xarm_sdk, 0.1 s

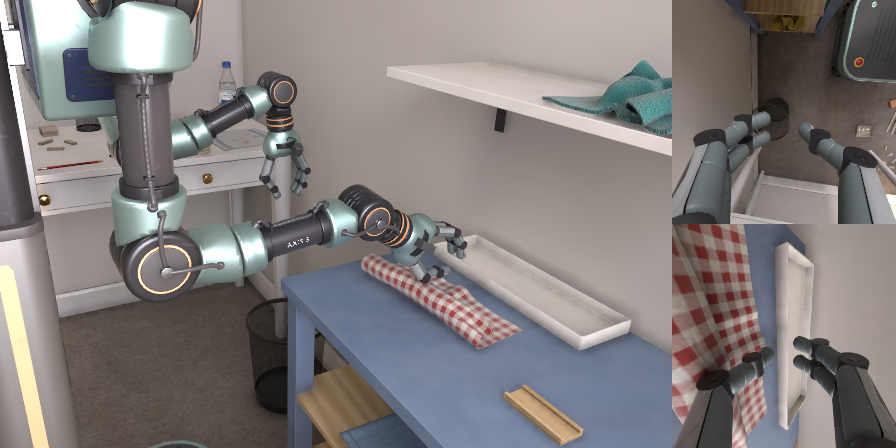R 566 -224 68, 83 4 -55, 55 3 84, 20, tips 0 -20 145, 12 18 146, -12 18 146. L 472 238 64, 11 0 -99, -99 0 -11, 30, tips 0 24 145, 12 -23 147, -12 -23 146. Base. Camera -103 -921 529, 48 78 -39, 86 -51 3
right.set_servo_cartesian([565.7, -224.0, 68.1, 123.3, -0.1, 92.9])
right.set_gripper_position(138)
right.move_thumb(0.0, -19.6, 145.3)
right.move_index(11.5, 18.2, 146.4)
right.move_middle(-11.5, 17.8, 146.4)
left.set_servo_cartesian([472.4, 237.6, 64.5, -173.9, 0.2, -90.0])
left.set_gripper_position(205)
left.move_thumb(0.0, 24.5, 145.4)
left.move_index(11.5, -23.0, 146.6)
left.move_middle(-11.5, -23.0, 146.4)
base.move(0.0, 0.0, 0.0)

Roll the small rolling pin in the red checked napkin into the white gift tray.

right.set_servo_cartesian([592.0, -223.1, 61.9, 123.0, -0.1, 92.9])
right.set_gripper_position(158)
right.move_thumb(0.0, -22.4, 145.6)
right.move_index(11.5, 19.1, 147.1)
right.move_middle(-11.5, 17.7, 146.4)
left.set_servo_cartesian([473.8, 237.4, 63.8, -174.0, 0.2, -90.0])
left.set_gripper_position(206)
left.move_thumb(0.0, 24.5, 145.2)
left.move_index(11.5, -23.1, 146.5)
left.move_middle(-11.5, -22.7, 145.9)
base.move(0.1, -0.1, 0.0)
